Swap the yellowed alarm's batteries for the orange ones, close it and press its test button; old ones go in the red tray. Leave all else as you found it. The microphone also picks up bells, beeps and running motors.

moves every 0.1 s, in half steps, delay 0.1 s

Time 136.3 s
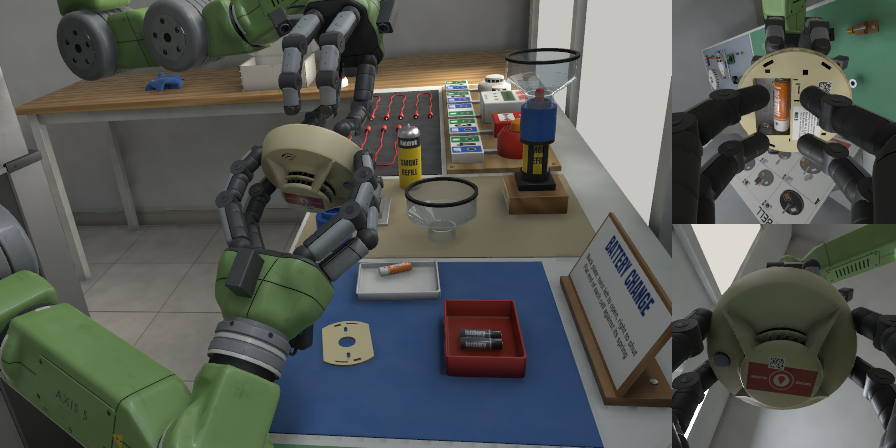C525 R489545374533443576409502541083t520449647i518549646m482549647r482448647e408557368 L491534385471558424524581553018t518517646i518483646m482482647r482518646e444522465

Ri498449486m498449486r498557486 L498498502t500501500i500499500m500499500r500501500
R498496502504494509500i498449486m498449486r498557486 L500502510507492507500e504510499
R498498502510482522500i498449486m498449486r498557486 L505512519515482517500e504514501
R498498502517468540500i498449486m498449486r498557486e507498495 L509520530523470529500e501506504
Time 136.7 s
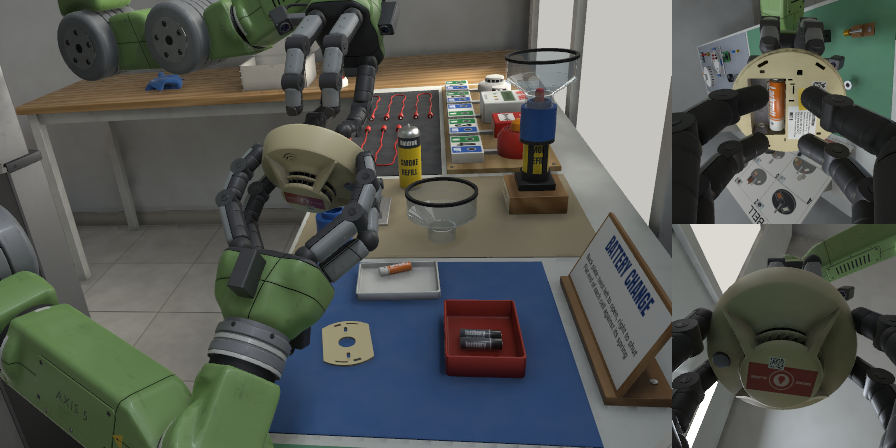C525 R489545373533443575407496537083t520449647i518549646m482549647r482448647e408557368 L492535386472560425519580557020t518518646i518482646m482482647r482518647e444523465

R500498502526456558500i498449486m498449486r498557486e505500497 L511528539532458536500e499500506
R500498502530450569500i498449486m498449486r498557486e502502498 L514530543536452539500e501504506
R497498504530446570500i498449486m498449486r498557486e502498500 L514530543535450541500e501500504
R498496502530446569500t498536495i498449486m498449486r498557486e505496497 L513532543536448539500e501500504
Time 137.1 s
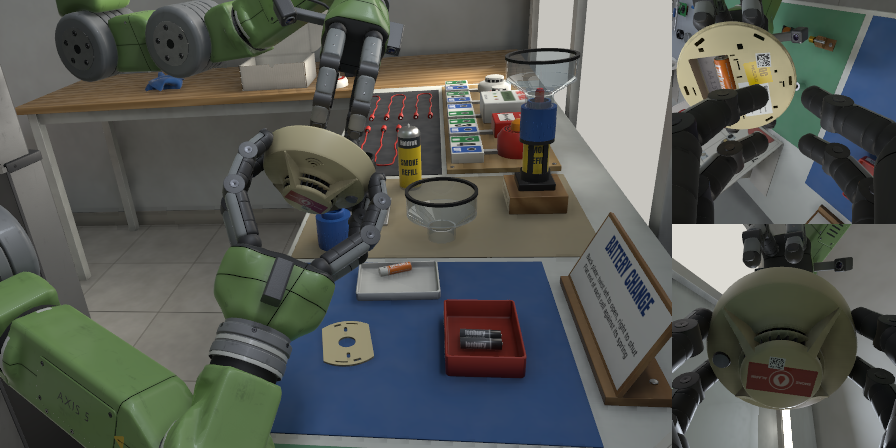C525 R489545373533443575410457507083t520449647i518549646m482549647r482448647e408557368 L495540393476568431483567572020t518518646i518482646m482481647r482519647e444524467

R500496502530448569500i498449486m498449486r498557486e505498497 L512532545534446537500e499500506
R500498502530448569500i498449486m498449486r498557486e502498498 L514530543532444534500e499504506
R498498502530446569500i498450486m498449486r498557486e504496499 L514530543533442532500e499502504
R498498502530446569500i498450486m498449486r498557486e505496495 L514532543531440530500e499506504
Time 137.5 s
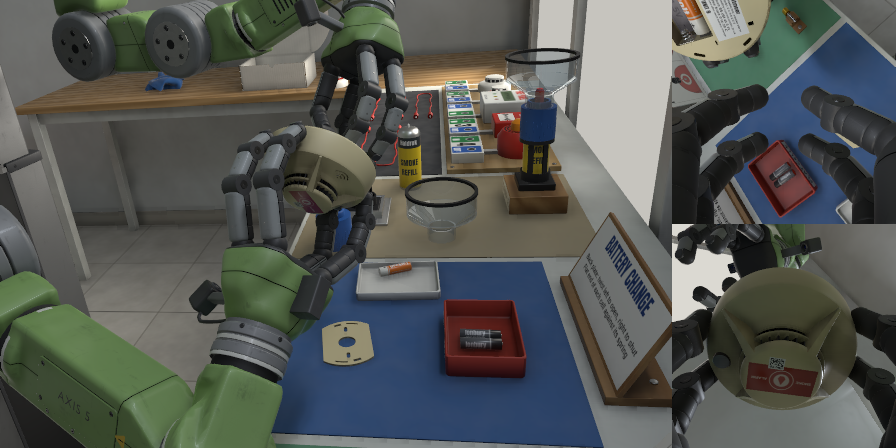C525 R489545373532443576457420458084t520449647i518549646m482550647r482448647e408557368 L499549404482580442433533566020t518518646i518482646m482481647r482519647e443525469

R498498502530448570500i498450486m498449486r498557486e505500497 L514532543530438528500e497504504
R500498502530448570500i498450486m498449486r498557486e500498500 L513532543530438528500e497504504
R498498502530448569500i498450486m498449486r498557486e503498496 L513532543528436525500e500506502
R498498502532446569500i498450486m498449486r498557486e504496499 L513532543527434521500e495506503
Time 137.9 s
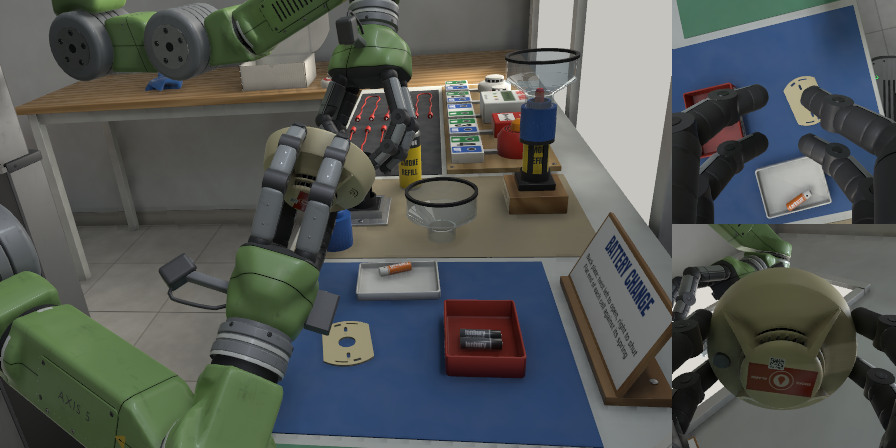C525 R490545373532443576522427436084t520449647i518549646m482550647r482448647e408557368 L502556413488588454405503531020t518518646i518482646m482481647r482519647e442525470

R500498502532446569500i498450486m498449486r498557486e504496499 L513532541525434521500e495502503
R500496502530446570500i498450486m498449486r498557486e504496499 L511534539523434518500e495510503
R498498502528448570500i498449486m498449486r498557486e502498500 L509540538522432514500e491518503
R498498502524456557500i498449486m498449486r498557486 L508542536522430512500e487518504
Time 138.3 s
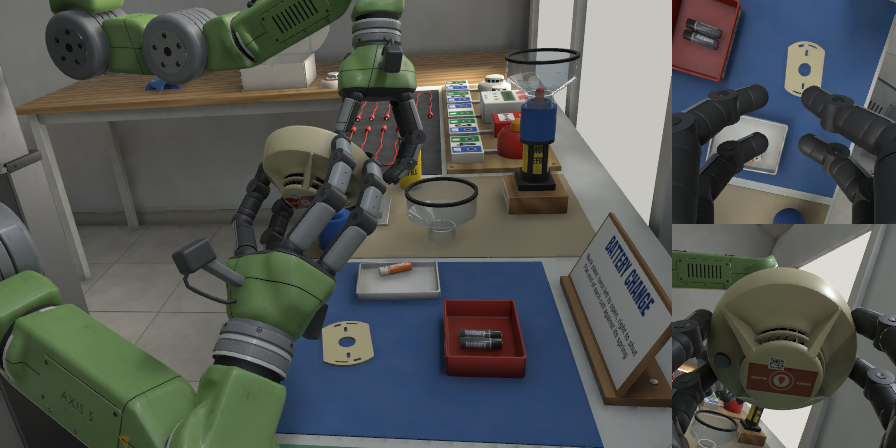C525 R490545373532443576577469444084t520449647i518549646m482550647r482448647e409557367 L505564422494594466403487480020t518518646i518482646m482481647r482519647e441527471

R498498502519468540500i498449486m498449486r498557486 L506542536520428512500
R498498502510482524500i498450486m498449486r498557486 L506542534517428509500
Ri498449486m498449486r498557486 L506542536517428505500
R498496502i498449486m498449486r498557486 L508542536516428503500
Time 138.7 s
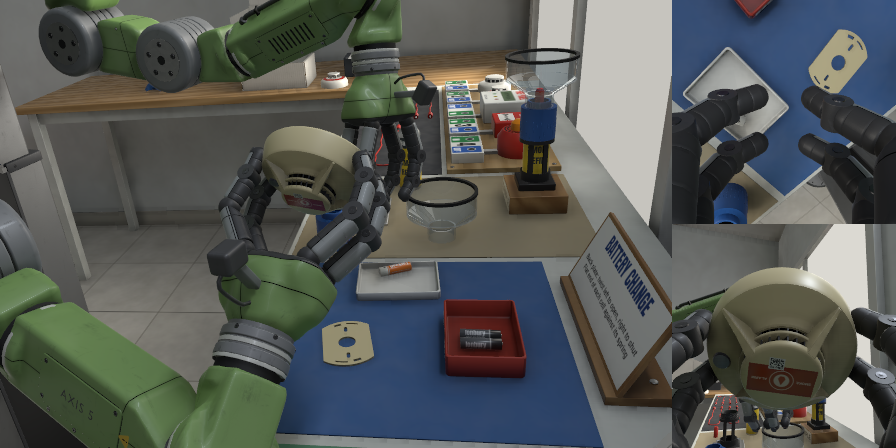C525 R490545373532443576592498460084t520449647i518549646m482550647r482448647e409556367 L508574430501598478429485431020t518518646i518482646m482481647r482519647e437530472

R498496502500500500500i498449486m498449486r498557486 L506544534514428501500
Ri498449486m498449486r498557486 L506544536513428498500
Ri498449486m498449486r498557486 L506542536513428498500
Ri498449486m498449486r498557486 L508542536511426496500
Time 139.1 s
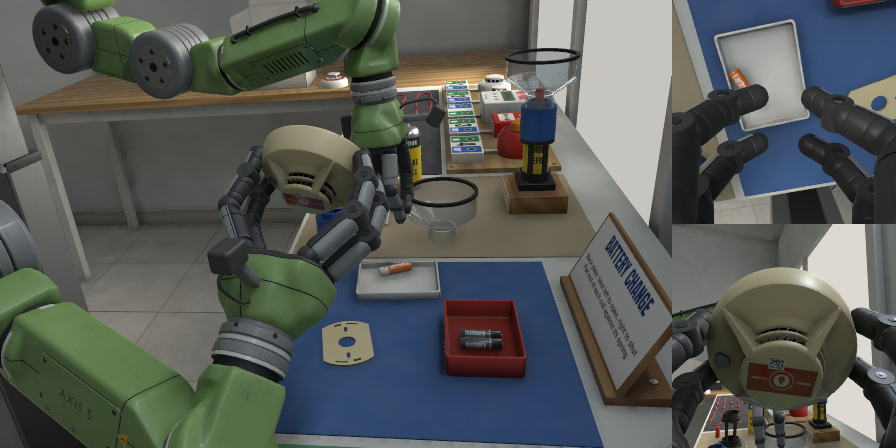C525 R490545373532443576592498460084t520449647i518549646m482550647r482448647e409556367 L509583437507599490470492405020t518518646i518482646m482481647r482519647e434532473

Ri498449486m498449486r498557486 L508542534510426492500
Ri498449486m498449486r498557486 L505536529508438491500
Ri498449486m498449486r498557486 L502526523505454493500
Ri498449486m498449486r498557486 L501516514503474494500
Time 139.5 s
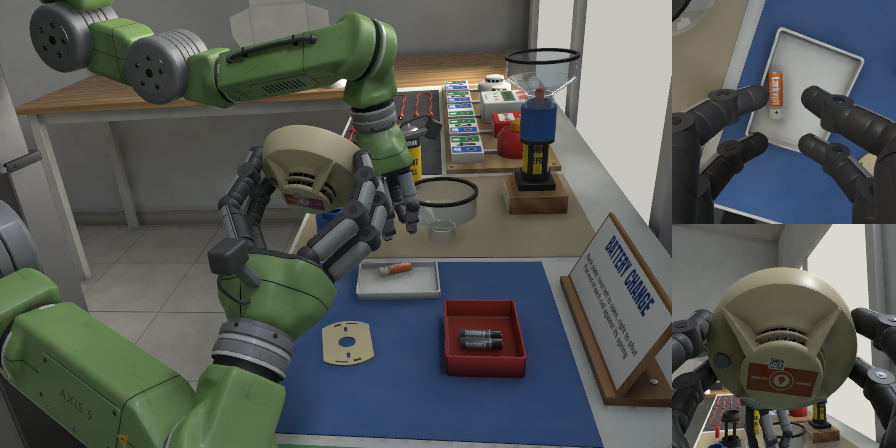C525 R490545373532443576592498460084t520449647i518549646m482550647r482448647e409556367 L511593445513599503526500403020t518518646i518482646m482481647r482519647e432534474

Ri498449486m498449486r498557486 L499506506500490498500
Ri498449486m498449486r498557486
Ri498449486m498449486r498557486
Ri498449486m498449486r498557486
Ri498449486m498449486r498557486
Ri498449486m498449486r498557486 L500498500
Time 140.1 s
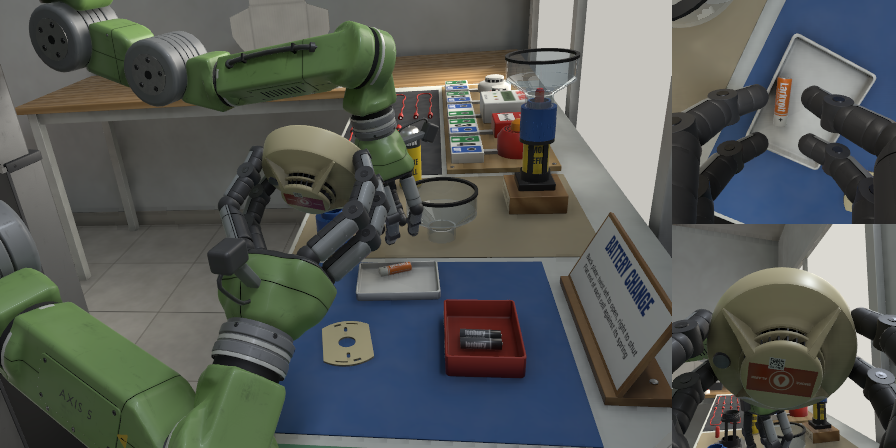C525 R490545373532443576592498460084t520449647i518549646m482550647r482448647e409556367 L512594447514599505534500406020t518518646i518482646m482481647r482519647e431535474

Ri498449486m498449486r498557486
Ri498449486m498449486r498557486 L498498500
Ri498449486m498449486r498557486
Ri498449486m498449486r498557486
Ri498449486m498449486r498557486
Ri498449486m498449486r498557486 L500502502
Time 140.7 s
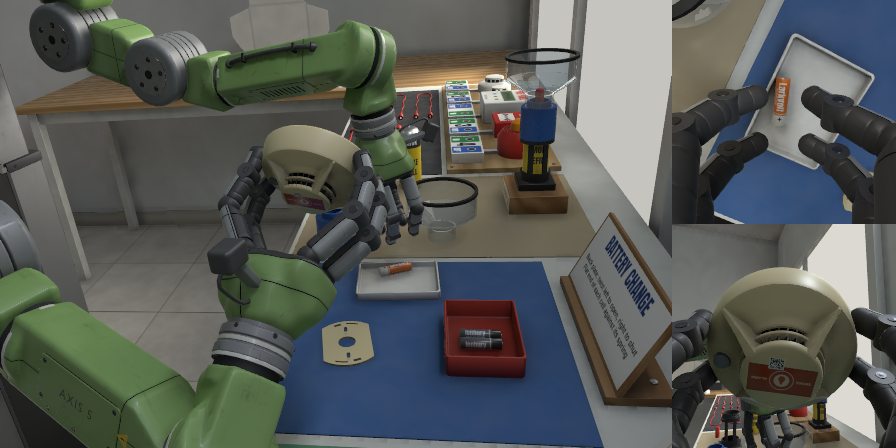C525 R490545373532443576592498460084t520449647i518549646m482550647r482448647e409556367 L512594446514599505534500406020t518518646i518482646m482481647r482519647e432535474

Ri498449486m498449486r498557486 L500514500497504508500
Ri498449486m498449486r498557486 L500528500495508517500
Ri498449486m498449486r498557486 L502540500494510519500
Ri498449486m498449486r498557486 L502544498495510517500
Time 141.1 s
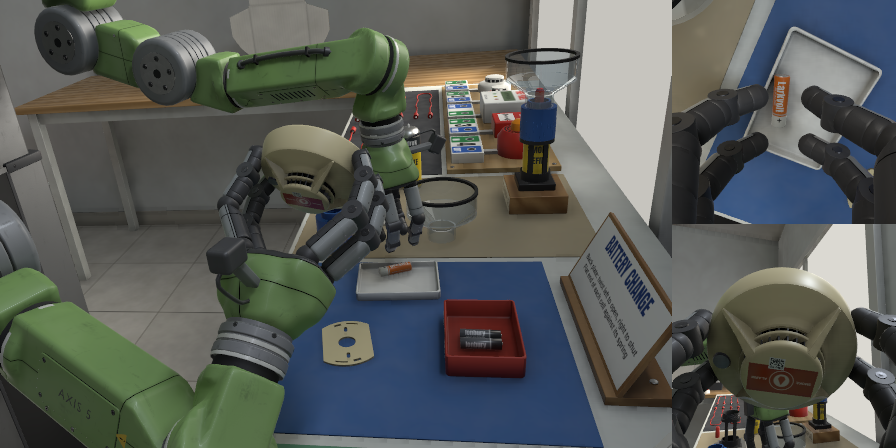C525 R490545373532443576592498460084t520449647i518549646m482550647r482448647e409556367 L512599446506600502530500405020t518518646i518482646m482481647r482519647e435535473

Ri498449486m498449486r498557486 L500538500496506509500
Ri498449486m498449486r498557486 L498528502498504502500
Ri498449486m498449486r498557486 L496518501
Ri498449486m498449486r498557486 L496510499
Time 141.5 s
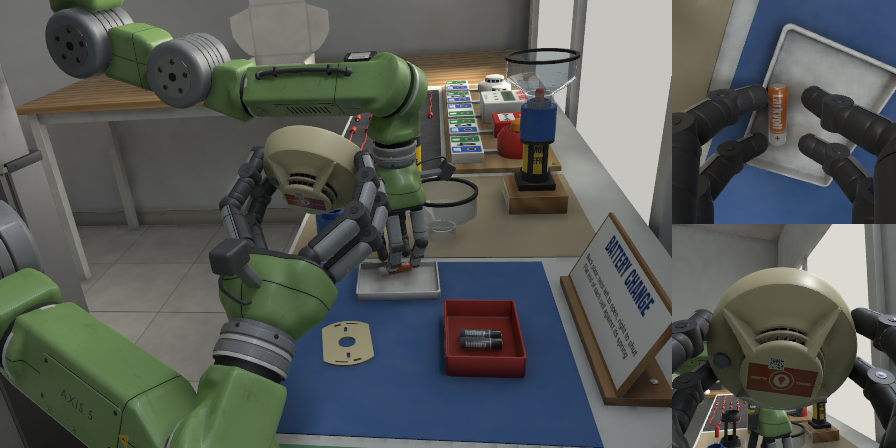C525 R490545373532443576592498460084t520449647i518549646m482550647r482448647e409556367 L512607446500600500525500403020t518518646i518482646m482481647r482519647e439536472

Ri498449486m498449486r498557486 L499504492
Ri498449486m498449486r498557486 L503502486
Ri498449486m498449486r498557486 L503500482
Ri498449486m498449486r498557486 L503498482
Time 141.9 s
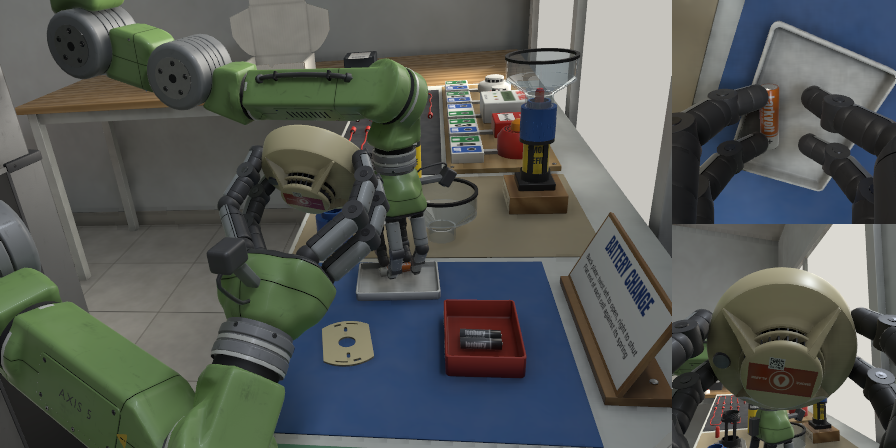C525 R490545373532443576592498460084t520449647i518549646m482550647r482448647e409556367 L512608444500600500525500403020t518518646i518482646m482481647r482519647e440536471

Ri498449486m498449486r498557486 L503498484
Ri498449486m498449486r498557486 L503500486
Ri498449486m498449486r498557486 L500500490m500501499
Ri498449486m498449486r498557486 L498498500501500496500
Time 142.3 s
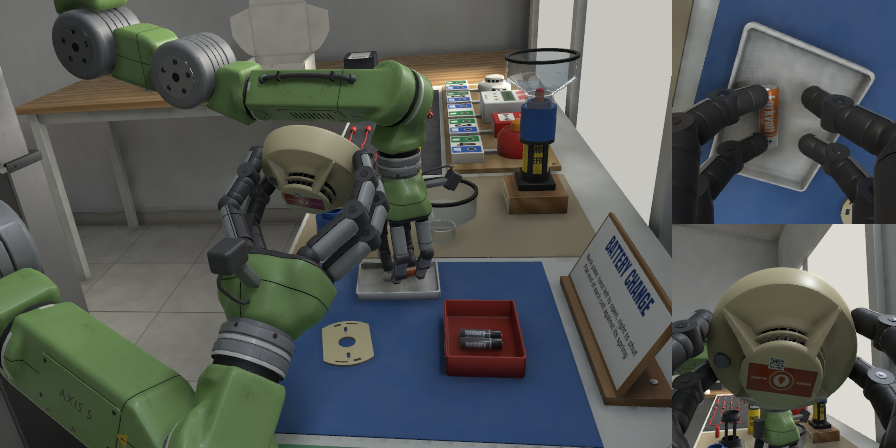C525 R490545373532443576592498460084t520449647i518549646m482550647r482448647e409556367 L513608440500600500525500403020t518518646i518482646m482481647r482519647e442536470

Ri498449486m498449486r498557486 L494496509505500485500
Ri498449486m498449486r498557486 L491492515507500473500
Ri498449486m498449486r498557486 L494484513508500465500
Ri498449486m498449486r498557486 L496478509508500465500t500504500i500496500m500496500r500503500e442526518
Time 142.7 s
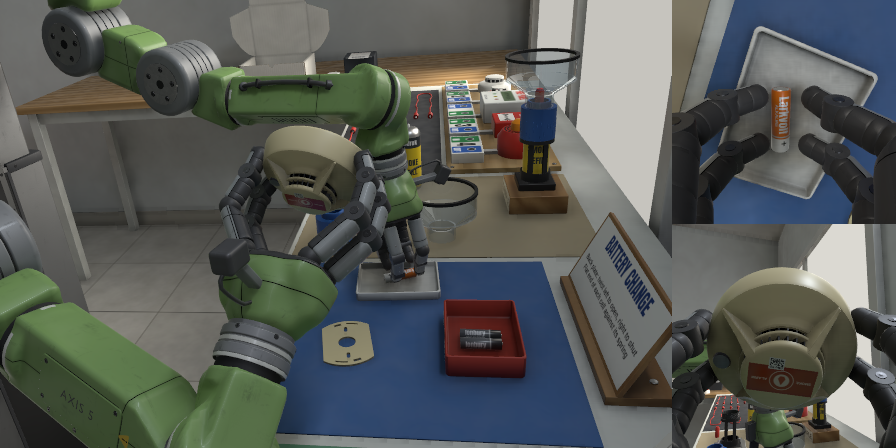C525 R490545373532443576592498460084t520449647i518549646m482550647r482448647e409556367 L513607442514599504525500403020t518518646i518482646m482482646r482519647e436538471

Ri498449486m498449486r498557486 L495474503508500465500t500505500i500495500m500495500r500504500
Ri498449486m498449486r498557486 L498472500508500469500m500495501r500504500
Ri498449486m498449486r498557486 L500480500503500482500
Ri498449486m498449486r498557486 L498494502501500494500
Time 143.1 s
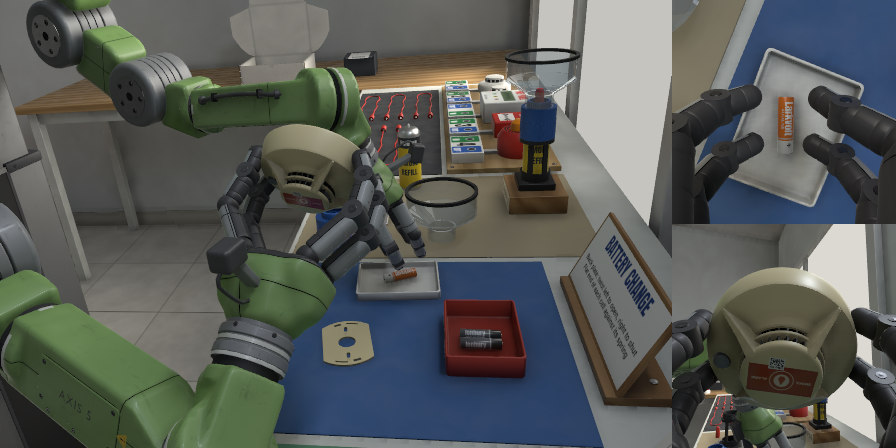C525 R489544373532443576592498460084t520449647i518549646m482550647r482448647e409557367 L513601442537592510525500403029t518523646i518477646m482478647r482522647e424542475

Ri498449486m498449486r498557486 L498500502
Ri498449486m498449486r498557486
Ri498449486m498449486r498557486
Ri498449486m498449486r498557486 Lm500501500r500499500
Ri498449486m498449486r498557486 L498506502t500495500i500505500m500505500r500495500
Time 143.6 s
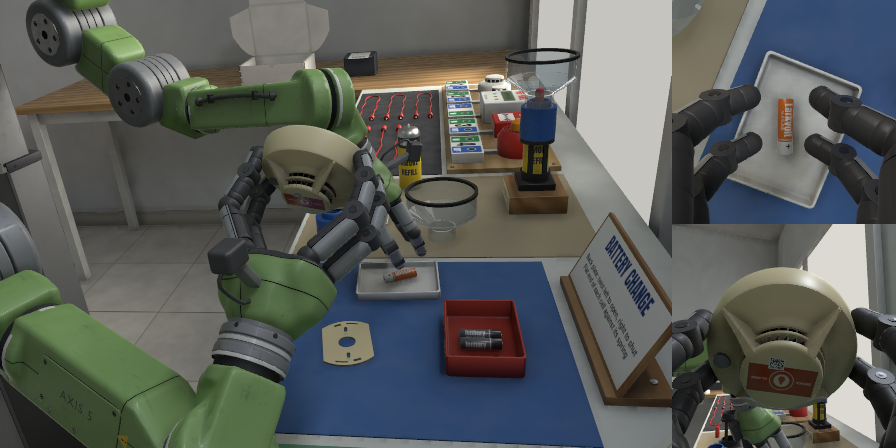C525 R490545373532443576592498460084t520449647i518549646m482550647r482448647e409557367 L513601442538592510525500403030t518523646i518477647m482477647r482523647e422543475

Ri498449486m498449486r498557486 L498518500
Ri498449486m498449486r498557486 L498524498t500499500i500502500m500503499r500498500
Ri498449486m498449486r498557486 L498526498500500502500t500496499i500507498m500508498r500493498
Ri498449486m498449486r498557486 L498522500t500499500i500501500m500501500r500499500
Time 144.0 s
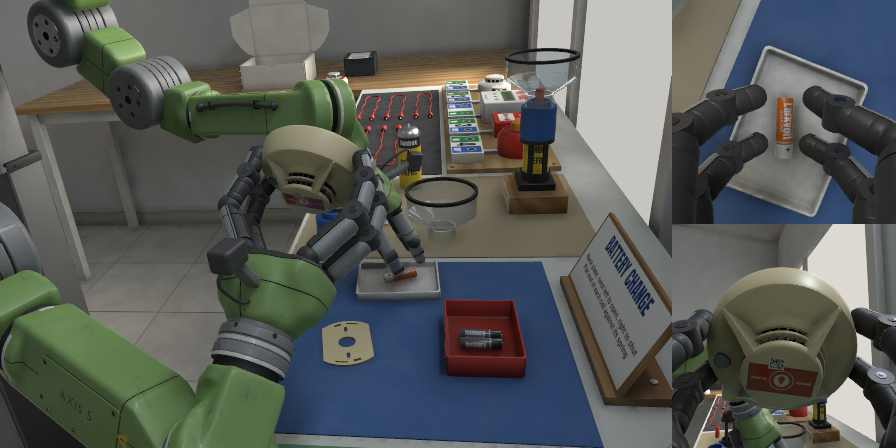C525 R490545373532443576592498460084t520449647i518549646m482550647r482448647e409557367 L513605442538592510526500403022t518520646i518481646m482482646r482519647e423544475

Ri498449486m498449486r498557486 L500516502
Ri498449486m498449486r498557486 L498512502m500497501
Ri498449486m498449486r498557486 L498506500
Ri498449486m498449486r498557486 L498502500
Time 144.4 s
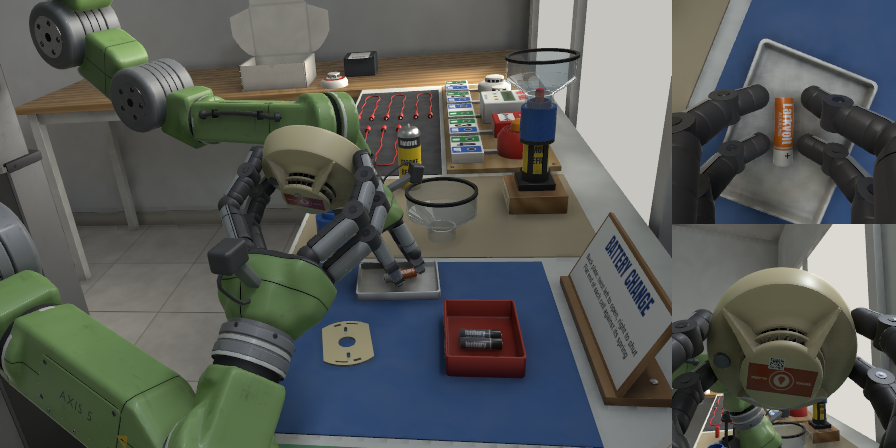C525 R490545373532443576592498460084t520449647i518549646m482550647r482448647e409557367 L513609442537592510526500403019t518518646i518482646m482483647r482517646e423545475

Ri498449486m498449486r498557486 Lr500501500
Ri498449486m498449486r498557486 Lt500497500i500503500m500503500r500497500
Ri498449486m498449486r498557486 Lt500495500i500505500m500505500r500496500
Ri498449486m498449486r498557486 Lr500496500
Ri498449486m498449486r498557486 Lt500495500i500505500m500505500r500496500
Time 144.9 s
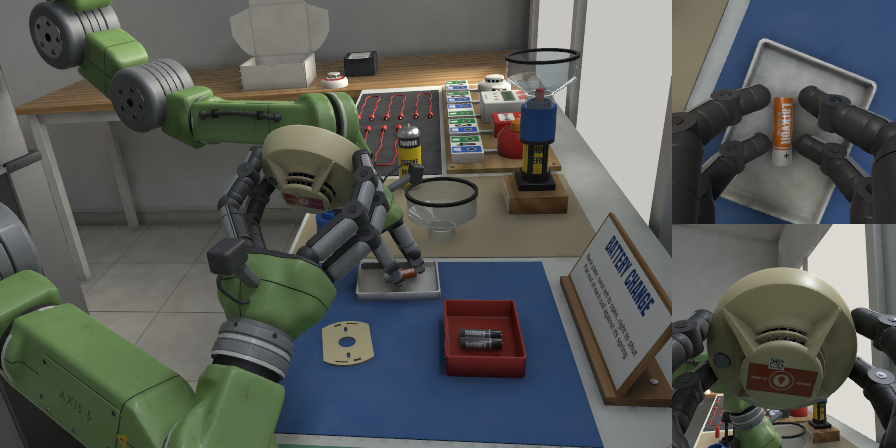C525 R490545373532443576592498460084t520449647i518549646m482550647r482448647e409557367 L513609442537592510526500403015t518515646i518484646m482484647r482516646e423545475

Ri498449486m498449486r498557486 Lt500495500i500505500m500505500r500496500
Ri498449486m498449486r498557486 Lt500495500i500505500m500501500r500501500
Ri498449486m498449486r498557486 Lt500495500i500505500r500501500
Ri498449486m498449486r498557486 Lt500495500i500505500
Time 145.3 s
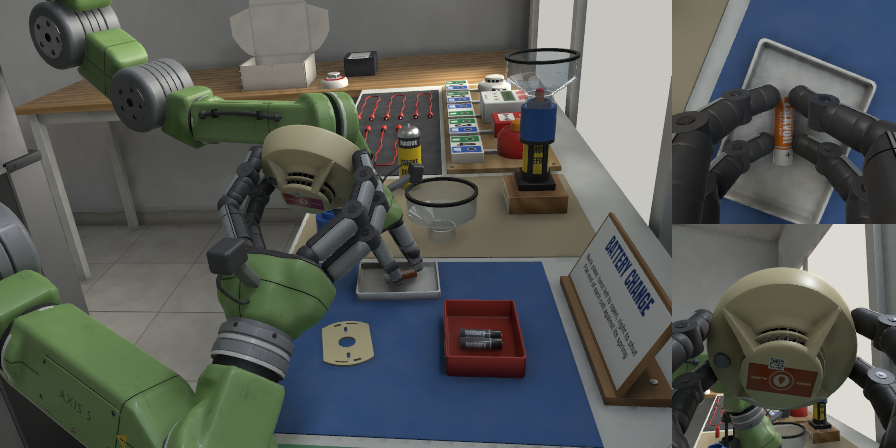C525 R490545373532443576592498460084t520449647i518549646m482550647r482448647e409557367 L513609442537592510526500403004t518510646i518489647m482486647r482514647e423545475

Ri498449486m498449486r498557486 Lt500500499i500501500m500502500r500498500
Ri498449486m498449486r498557486 Lt500497498i500505497m500507498r500493498
Ri498449486m498449486r498557486 Li500506496m500508497
Ri498449486m498449486r498557486 Li500506497m500508497r500493497
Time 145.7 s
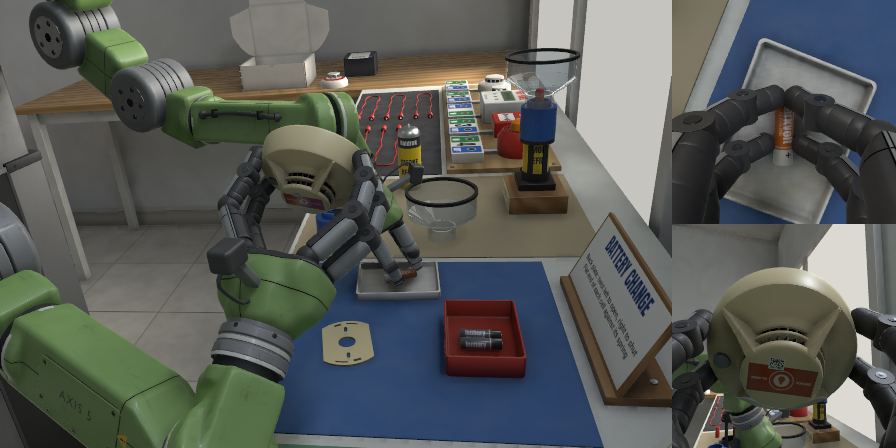C525 R490545373532443576592498460084t520449647i518549646m482550647r482448647e409557367 L513609442537592510526500403000t518507646i518494646m482487647r482513646e424545475

Ri498449486m498449486r498557486 Lt500498499i500503499m500506498r500495498
Ri498449486m498449486r498557486
Ri498449486m498449486r498557486
Ri498449486m498449486r498557486
Ri498449486m498449486r498557486
Ri498449486m498449486r498557486 L498498502
Ri498449486m498449486r498557486 L498492502
Ri498449486m498449486r498557486 L500484502
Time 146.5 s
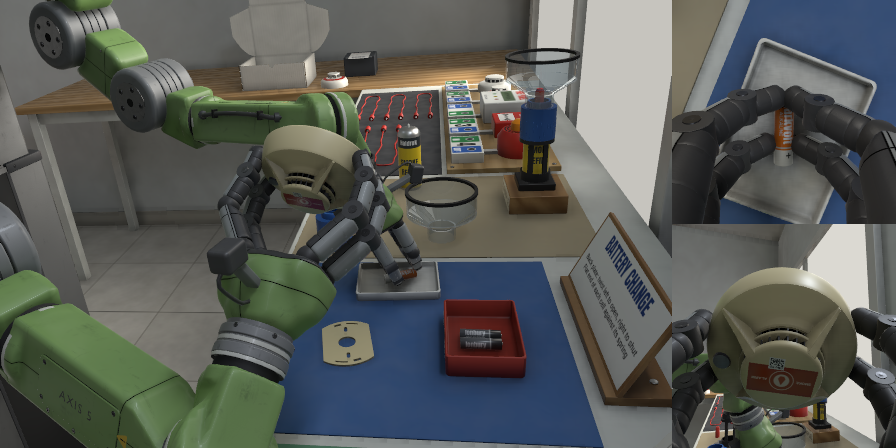C525 R490545373532443576592498460084t520449647i518549646m482550647r482448647e409557367 L513609442537592510526500403000t518506646i518493646m482487646r482513646e423545475

Ri498449486m498449486r498557486 L500480502
Ri498449486m498449486r498557486 L498478502
Ri498449486m498449486r498557486 L498478502
Ri498449486m498449486r498557486 L498486502
